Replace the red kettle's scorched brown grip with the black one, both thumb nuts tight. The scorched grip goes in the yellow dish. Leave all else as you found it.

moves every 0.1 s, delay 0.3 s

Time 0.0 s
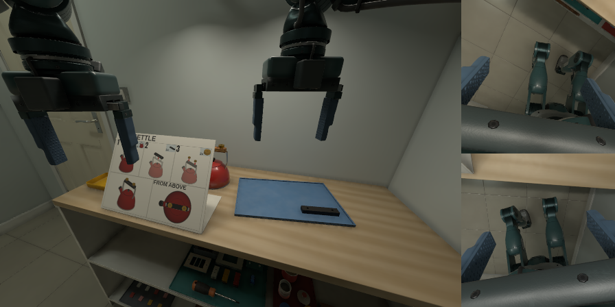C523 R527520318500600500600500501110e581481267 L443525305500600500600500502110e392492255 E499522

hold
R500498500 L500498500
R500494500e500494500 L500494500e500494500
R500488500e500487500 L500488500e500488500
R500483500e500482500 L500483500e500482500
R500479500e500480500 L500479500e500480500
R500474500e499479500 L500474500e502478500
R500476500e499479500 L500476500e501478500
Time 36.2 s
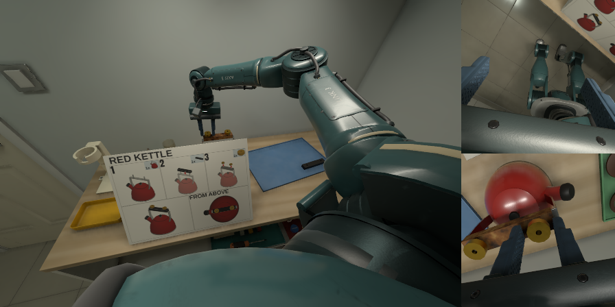C544 R476593379499600500401499513035e539522340 L408516264499600500582500557110e393483194 E466543

R500500500500554499500
R500500500499554500500
R500500500499554500500
R500500500500550500483
R500500500500528500500
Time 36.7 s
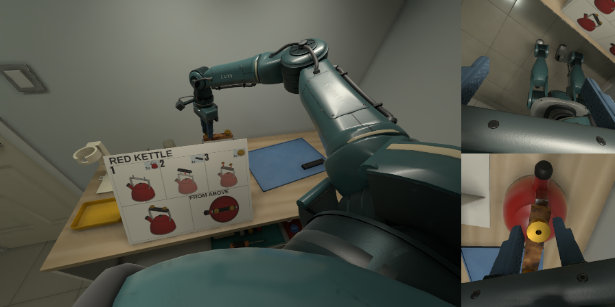C544 R476593379500600500461500592035e538519339 L408517264499600500582500557110e393483194 E466543

R500500499500502500500
R500500500500475500500
R500500500500455500500
R500500500500447500500e501504501
R500500500500445500490
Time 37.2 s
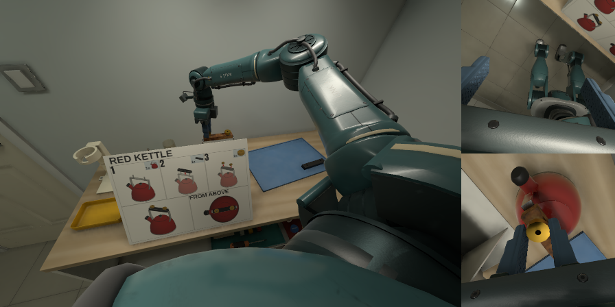C544 R476593379500600501508499600026e538518339 L408517264499600500582500557110e393483194 E466543

R500500500501446500500
R500500500501446500500
R500500500501446500500
R500500500501445500500
R501500500500445500500e502502500
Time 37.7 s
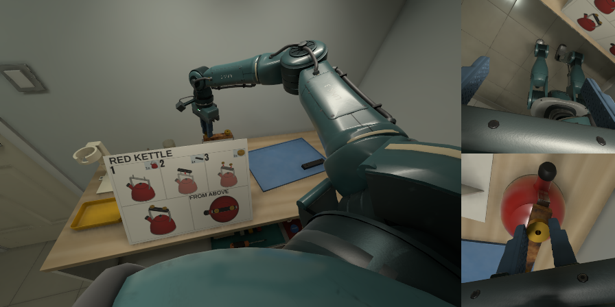C544 R476593379500600500420500560026e539521340 L408517264499600500582500557110e393483194 E466543

R501500500500446500500
R500500500501446500500
R500500500500446501500
R500500500500445500500
R500500500500445500500
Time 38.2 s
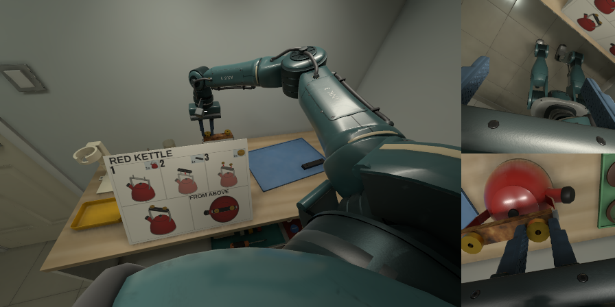C544 R476593379500600500408500461026e539523340 L408517264499600500582500557110e393483194 E466543

R500500501500446501500
R500500501501446501500e502500500
R501500500501446500500
R501500500500445500500
R500500500500445500500
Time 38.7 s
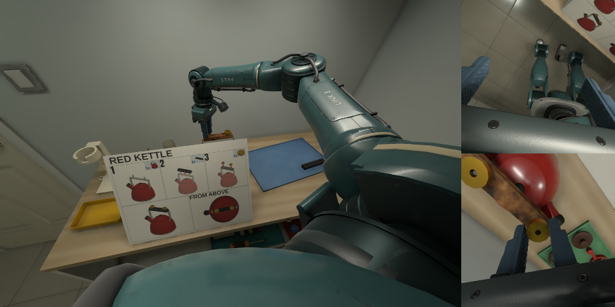C544 R476593379500600500487500401026e540526341 L408517264499600500582500557110e393483194 E466543

R500499500501445500500
R500499501501446500500
R500499500500446500500
R500498500500446500500e499498500
R500497500501445500500
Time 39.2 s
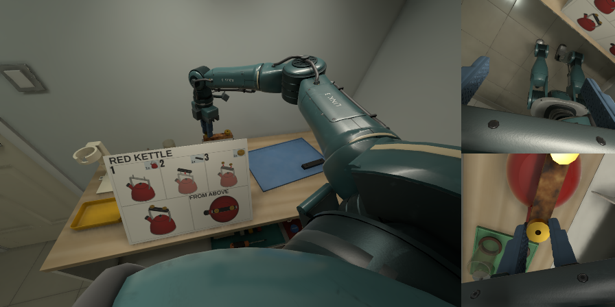C544 R476592379500600500580500439026e541527341 L408517264499600500582500557110e393483194 E466543

R500496500501446500500
R501496500500450500500
R500497500500469500500
R499499500500489500500
hold
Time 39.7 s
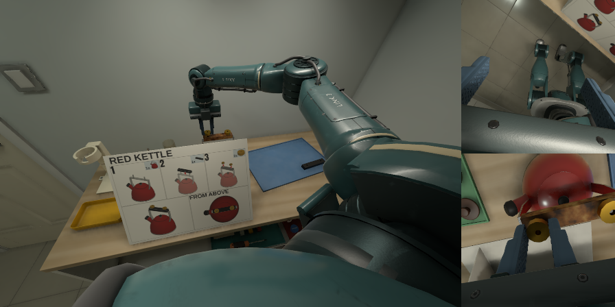C544 R476591379500600500593500537026e541528341 L408517264499600500582500557110e393483194 E466543

R500500500
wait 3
R500500500
hold
hold
R501495500
R504490501500503500500
R515486503500513500500
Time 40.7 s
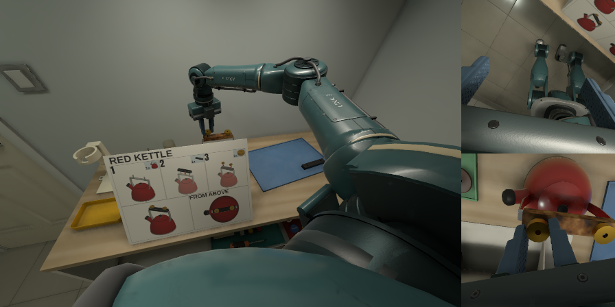C544 R476591379500600500585500553026e541528341 L408517264499600500582500557110e393483194 E466543

R528486505500524499500
R542489508500535500500
R551493510500544500500
R553496511499546500500e540496492
R553500510499547500500
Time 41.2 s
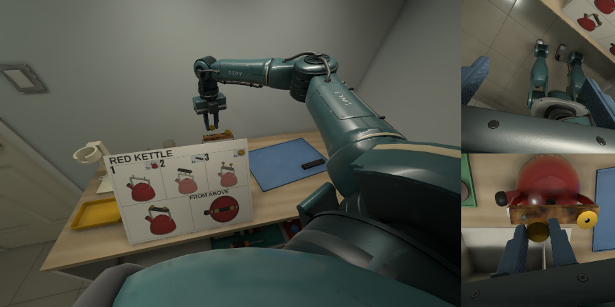C544 R485585381500600501596500529026e552525340 L408517264500600500582500557110e393483194 E466543

R550509507499547500500
R548518504500546500500
R547525503500545499500
R545528502499546500500
R539533502499546500500
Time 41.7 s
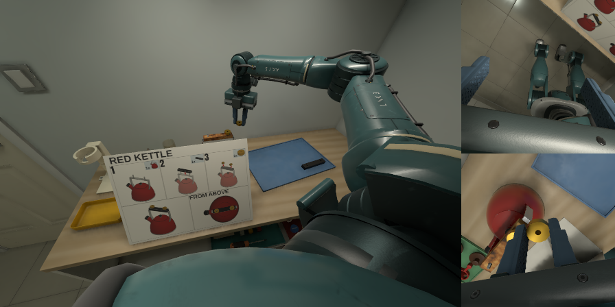C544 R514586385500600500582500443026e573527335 L408517264500600500582500557110e393483194 E466543

R533538502500546500500e516510492
R523545502500547500500e507510497
R514550502500547500500e499512501
R509551502500543500500e494513504
R508549501500538500500
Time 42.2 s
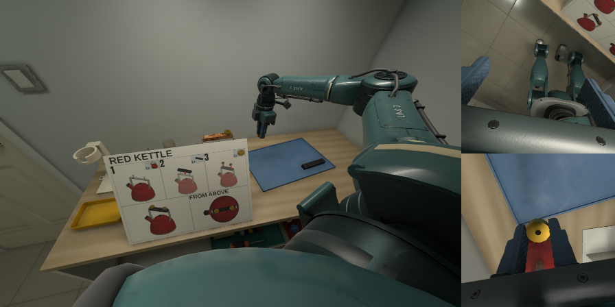C544 R536605386500600499508499400026e583533331 L408517264499600500582500557110e393483194 E466543

R505541501501525500500
R502533500501513500500
R501522500500505500500
R500513500
hold
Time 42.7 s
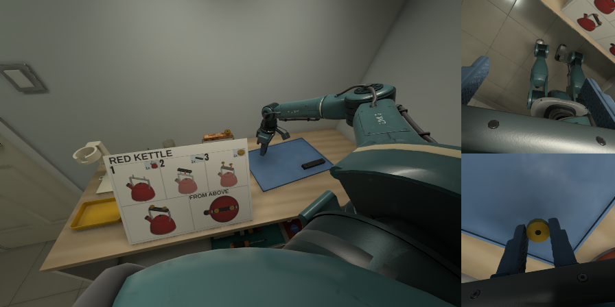C544 R541630387500600499445500417026e579540333 L408516264499600500582500557110e393483194 E466543

R499501500
hold
R500500500500501500500
hold
hold
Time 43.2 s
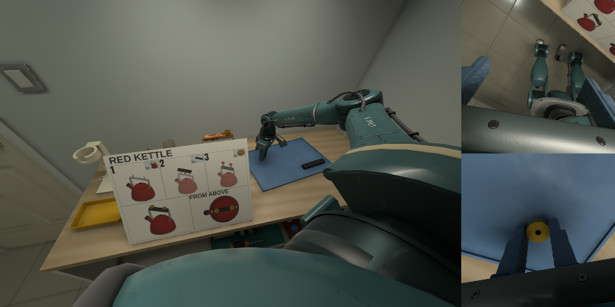C544 R541636387500600499443500418026e577542334 L408516264499600500582500557110e393483194 E466543

hold
R500502500
R500504500
R500504500
R500505500
R500500500
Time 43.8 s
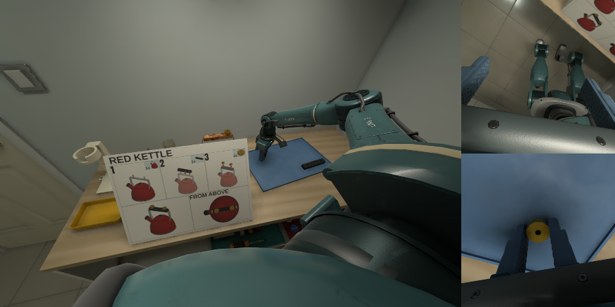C544 R541636387500600499442500418026e577542334 L408516264499600500582500557110e393483194 E466543

hold
hold
hold
hold
hold
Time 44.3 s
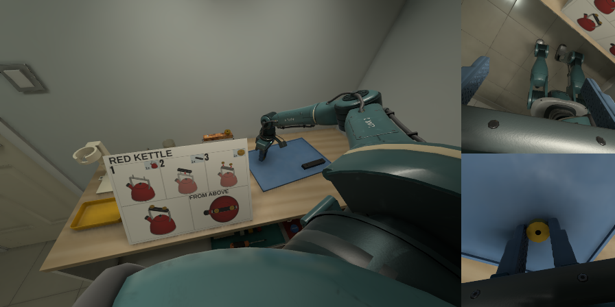C544 R541636387500600499442500418026e577543334 L408516264499600500582500557110e393483194 E466543

hold
R500500500501500500514
R500497500
R500493501500500500512
R500482500500504500500
R499471500500511500500
R496461500500524500500
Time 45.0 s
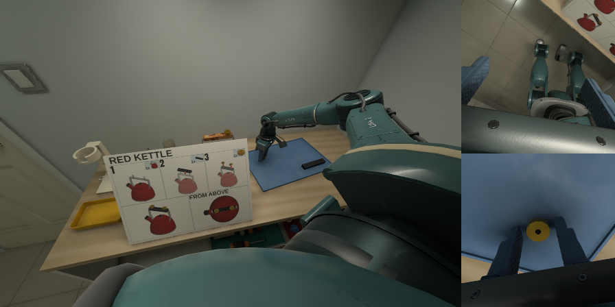C544 R541635387500600500442500418042e578542334 L408516264499600500582500557110e393483194 E466543

R494456499500536500500
R493455499500544500500
R492455499499547500500
R490456498499547500500e500484499
R486458498499547500500
